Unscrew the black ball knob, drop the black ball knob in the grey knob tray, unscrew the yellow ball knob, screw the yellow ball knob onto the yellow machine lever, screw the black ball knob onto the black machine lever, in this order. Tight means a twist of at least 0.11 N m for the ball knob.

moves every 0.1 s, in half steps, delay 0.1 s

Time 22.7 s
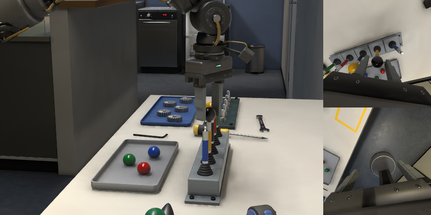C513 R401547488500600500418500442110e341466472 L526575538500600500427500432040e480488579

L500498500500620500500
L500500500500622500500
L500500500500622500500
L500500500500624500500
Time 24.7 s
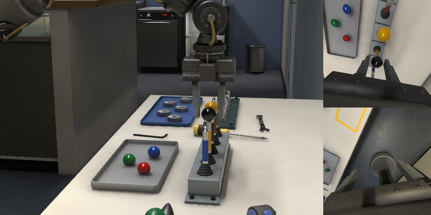C513 R401547488500600500418500442110e341466472 L526575538500600500596500472040e475481576

L500500500500572500460
L498500501500482500500e508512506
L499498498500412500500
L499498498500382500500
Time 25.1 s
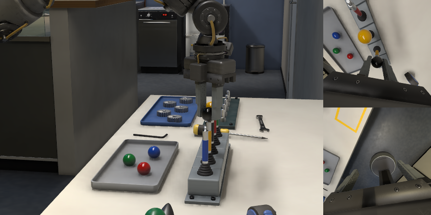C513 R401547488500600500418500442110e341466472 L526575538500600500574500433031e476482576

L499498498500376500500
L499498498498376501500
L500498500498376501500e517526514
L500498500500378500500
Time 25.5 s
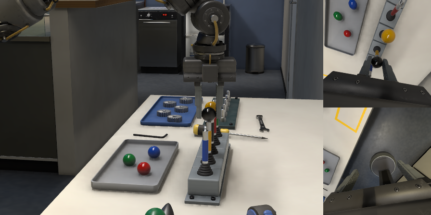C513 R401547488500600500418500442110e341466472 L526575538500600500600500508031e478486578

L500498500500378500500
L499498498500378500500
L500498500499378498500
L500498500499376498500e505508503
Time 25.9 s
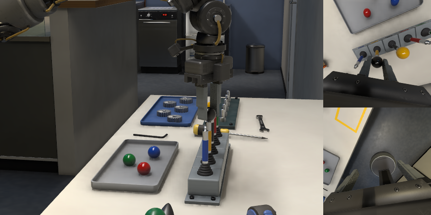C513 R401547488500600500418500442110e341466472 L526575538500600500561500579031e481490579

L500498500500378500500e500500500
L500498500500378500500
L500498500500378500500e500500500
L500498500500378500500e498496499
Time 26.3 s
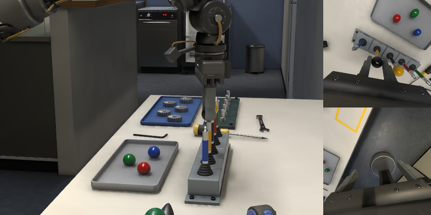C513 R401547488500600500418500442110e341466472 L526575537500600500481500598031e481492580

L500498500500378500500e498496499
L500498500500378500500e500500500
L500498500500378500500e500500500
L501498502500378500500e500498500
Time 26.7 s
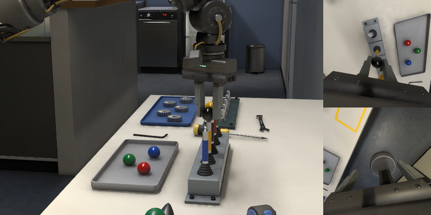C513 R401547488500600500418500442110e341466472 L526575537500600500415500552031e481492580

L501498502500378500500e499498498
L501498502500376500500
L500498500500378500500e499498498
L500498500500378500500e498494499
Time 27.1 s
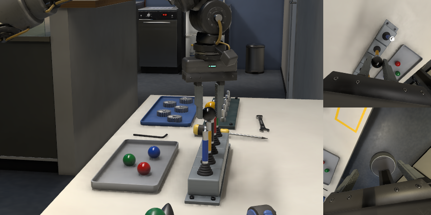C513 R401547488500600500418500442110e341466472 L526575537500600500404500471031e481492580

L498498501500378500500
L498498501500378500500e502502499
L498498501500378500500
L498498501500378500500
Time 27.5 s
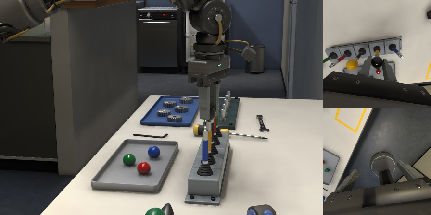C513 R402547488500600500418500442110e341466472 L526574537500600500457500410031e481492580

L498498501500402500500e502506499
L498498501500446500500
hold
hold
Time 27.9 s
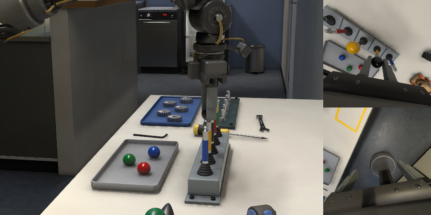C513 R402547488500600500418500442110e341466472 L526574537500600500520500402031e482493580

hold
L498498501500548500514
L498498501500594500509
L500498500500620500500
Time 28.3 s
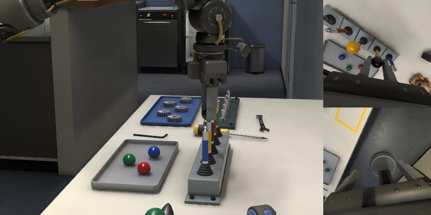C513 R402547488500600500418500442110e341466472 L526574538500600500512500401036e482492580

L500500500500622500500
L500500500500624500500
L500500500500622500500
L498498501500622500500
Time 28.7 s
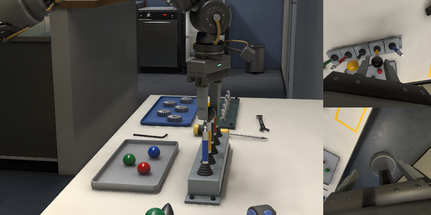C513 R401547488500600500418500442110e341466472 L526574537500600500435500424040e480488579

L499498498500622500500
L500500500500624500500
L500500500500622500500
L500500500500622500500
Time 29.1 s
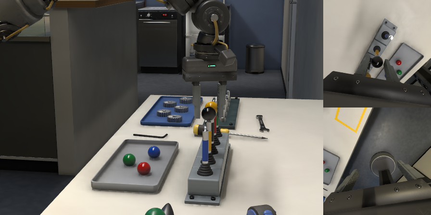C513 R401547488500600500418500442110e341466472 L526574537500600500400500498040e477484577

L498498501500620500500e491486492
L500498500499622498500e496492499
L500498500499622498500e501498502
L500500500500620500500e501502502
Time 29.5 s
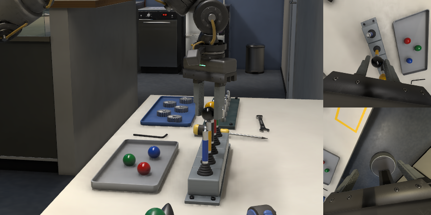C513 R401547488500600500418500442110e341466472 L526574537500600500432500573040e475481576

L500500500500622500500e500500500
L498500501500622500500e500500500
L498498501500622500500e500500500
L500498500500624500500e500500500
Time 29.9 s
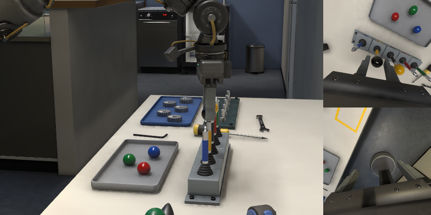C513 R401547488500600500418500442110e341466472 L526574538500600500507500600040e475481576

L500500500500624500500e500500500
L500500500500622500500e500500500
L500500500500622500500e501500502
L500500500500622500500e501500502
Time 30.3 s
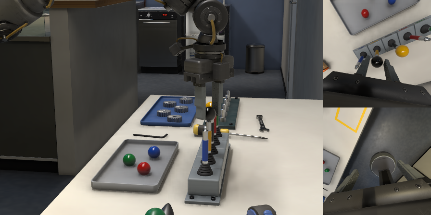C513 R401547488500600500418500442110e341466472 L526574538500600500579500561040e475481576

L500500500500622500500e500500500
L498500501500622500500e500500500
L498498501500622500500e500500500
L499498498500622500500e500500500
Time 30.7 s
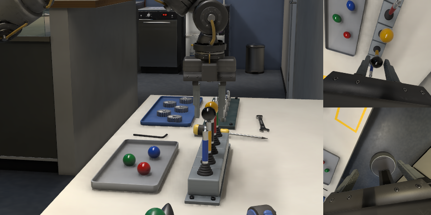C513 R401547488500600500418500442110e341466472 L526574538500600500598500482040e475481576

L500500500500608500460e502502499
L500500500500530500500
L500500500500442500500
L500500500500390500500
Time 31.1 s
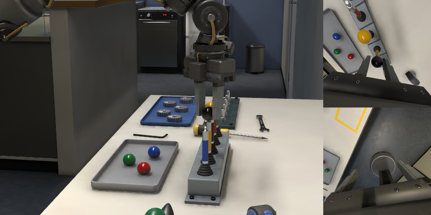C513 R401547488500600500418500442110e341466472 L526574537500600500569500428032e476481576

L500500500500378500500e516526512
L500500500500376500500
L500500500500376500500
L500500500500376500500
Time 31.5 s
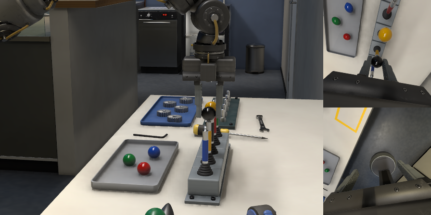C513 R401547488500600500418500442110e341466472 L526574537500600500600500497031e478486578

L500500500498378501500
L500500500500378500500
L500500500500378500500
L500500500500378500500e505512503
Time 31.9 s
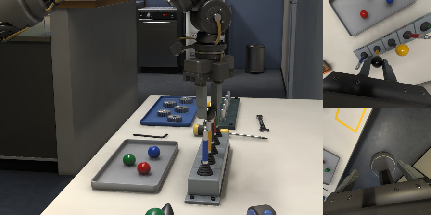C513 R401547488500600500418500442110e341466472 L526574537500600500568500573031e480490579

L500500500500378500500
L500500500500380500500e501500502
L500500500500378500500e498496501
L500500500500378500500e498494501
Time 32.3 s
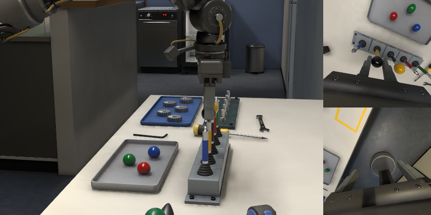C513 R401547488500600500418500442110e341466472 L526574537500600500492500600031e481492580

L500500500500378500500
L500500500500378500500e500500500
L500500500500376500500
L500500500502378499500e498496499
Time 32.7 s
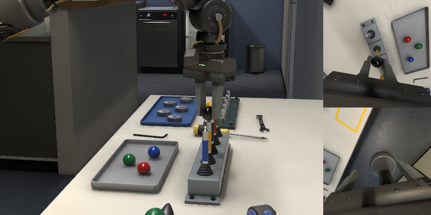C513 R401547488500600500418500442110e341466472 L526574537500600500420500561031e481491580

L500500500500376500500
L500500500500378500500e499498498
L500500500500376500500e498498499
L500500500500378500500e498496499
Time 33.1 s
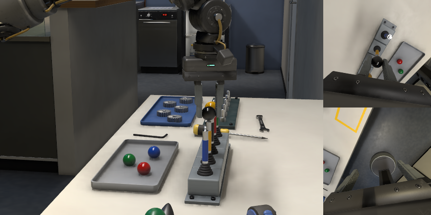C513 R401547488500600500418500442110e341466472 L526574537500600500402500481031e481492580

L500500500500378500500e500500500
L500500500500378500500e500500500
L500500500500376500500
L500500500500378500500
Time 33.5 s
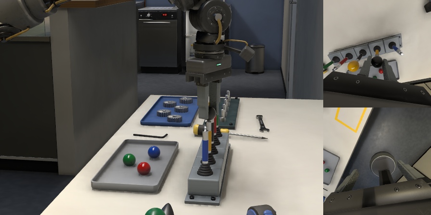C513 R401547488500600500418500442110e341466472 L526574537500600500448500415031e481491580

L500500500500384500500e503508503
L500500500500424500500
L500500500500466500500
hold
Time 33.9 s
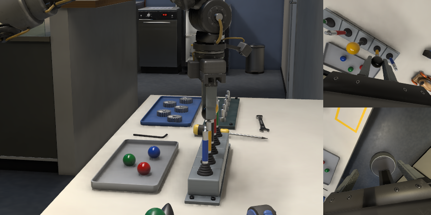C513 R401547488500600500418500442110e341466472 L526574537500600500518500402031e482493580

hold
L500500500500546500514
L500500500500594500509
L500500500500620500500
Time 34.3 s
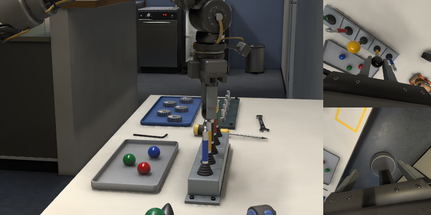C513 R401547488500600500418500442110e341466472 L526574537500600500512500401031e482492580

L500500500500622500500
L500498500500622500500
L500498500500622500500
L498498501500622500500
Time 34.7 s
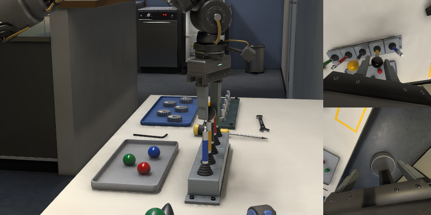C513 R401547488500600500418500442110e341466472 L526574537500600500435500424040e480488579

L498500501500624500500
L500500500500622500500
L500498500500622500500
L500498500500620500500
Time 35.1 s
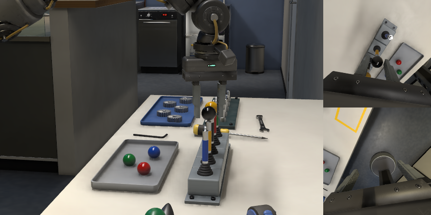C513 R401547488500600500418500442110e341466472 L526574537500600500400500498040e477484577

L498500501499622498500e493488496
L500500500500624500500e498498501
L500500500500624500500e501500502
L500500500500622500500e500500500
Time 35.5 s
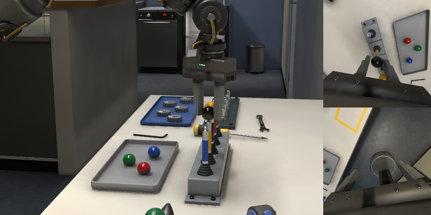C513 R401547488500600500418500442110e341466472 L526574538500600500431500573040e475481576

L498500501500622500500e501500502
L498498501500622500500e501500502
L500498500500622500500e500498500
L500500500500622500500e500500500
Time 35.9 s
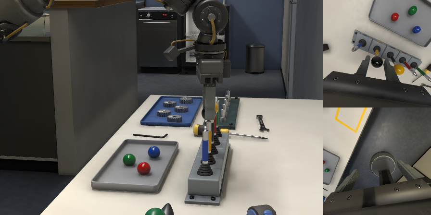C513 R401547488500600500418500442110e341466472 L526574538500600500508500600040e475481576

L500500500500622500500e500500500
L500500500500622500500e500500500
L500500500500622500500e500500500
L500500500500624500500e500500500
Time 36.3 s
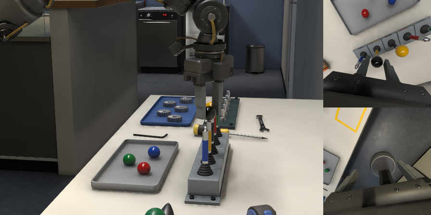C513 R401547488500600500418500442110e341466472 L526574538500600500579500561040e475481576

L500500500500624500500e500500500
L499498498500622500500e500500500
L498498499500622500500e500500500
L498500501500622500500e500500500
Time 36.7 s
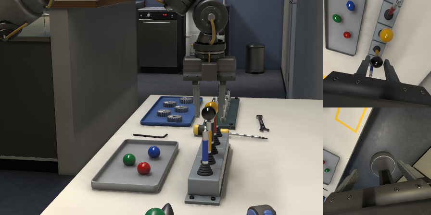C513 R401547488500600500418500442110e341466472 L526574537500600500598500482040e475481576

L500500500500608500460e502502501
L500500500500530500500
L500500500500442500500
L500500500500390500500
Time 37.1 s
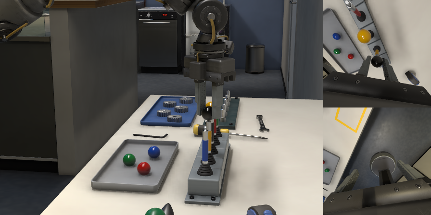C513 R401547488500600500418500442110e341466472 L526574537500600500569500428032e476481576

L500500500500376500500
L500500500500376500500e516528512
L500500500498378501500
L500500500498376501500
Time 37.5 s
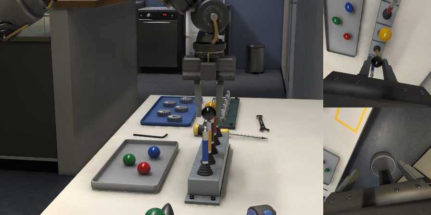C513 R401547488500600500418500442110e341466472 L526574537500600501600500497031e478485578

L500500500500376500500
L500500500500378500500
L500500500500378500500
L500500500500378500500e503510503
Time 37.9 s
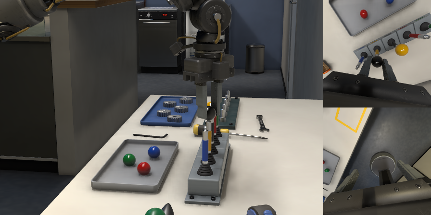C513 R401547488500600500418500442110e341466472 L526574537500600500568500573031e480490579

L498500501500378500500
L498500501500380500500e501500502
L498500501500378500500e498496501
L500500500500378500500e498496499
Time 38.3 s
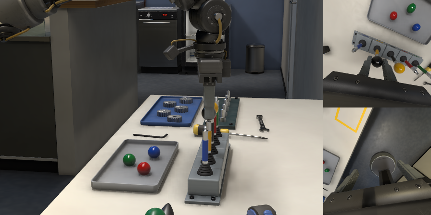C513 R401547488500600500418500442110e341466472 L526574537500600500492500600031e481491580

L500500500500376500500
L500500500500376500500e500502500
L500500500500378500500e498498501
L500500500500378500500e498496501
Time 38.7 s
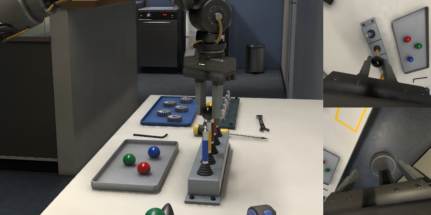C513 R401547488500600500418500442110e341466472 L526574538500600500420500561031e481491580

L500500500500378500500
L500500500500376500500e501500502
L500500500500376500500e498496501
L500500500500378500500e498496501
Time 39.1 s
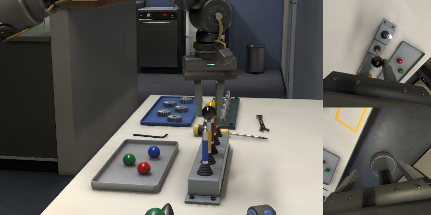C513 R401547488500600500418500442110e341466472 L526574538500600500402500482031e481491580

L500500500500378500500e500500500
L500500500500378500500
L500500500500378500500e503508503
L500500500500378500500
